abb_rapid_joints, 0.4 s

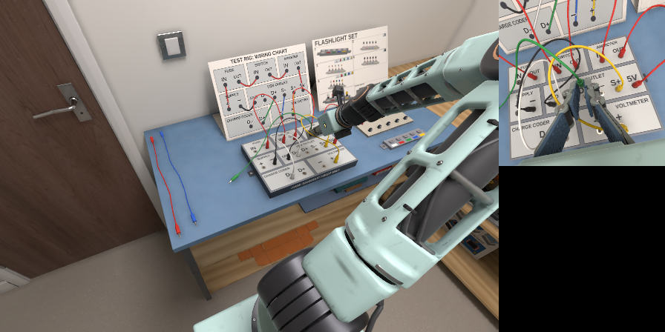R joints 85 41 45 111 4 14 -59, 488 -359 129, 59 -2 -81, 0 -100 2, 10. Torso joints 370. Base. Camera -8 103 684, 61 -27 -75, -41 -91 0
MoveAbsJ [85.5,40.7,44.7,110.8,3.8,13.9,-58.5], vmax, fine, tool0;
g_MoveTo 10.5;
Set_torso [369.8];
Set_base [0.0,0.0,0.0];

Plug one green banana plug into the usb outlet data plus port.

MoveAbsJ [86.9,44.9,44.1,113.3,2.2,9.2,-60.7], vmax, fine, tool0;
g_MoveTo 0.5;
Set_base [0.0,-0.2,0.0];
